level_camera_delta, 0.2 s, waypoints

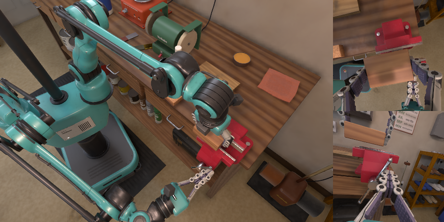R 123 659 180, 83 1 56, 57 0 -83, 0. L 136 578 293, 18 97 18, 70 0 -71, 99. Camera 730, -2 84 55, 100 2 0

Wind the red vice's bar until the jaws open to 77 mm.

R454496546501500499500 L499499501500500500491
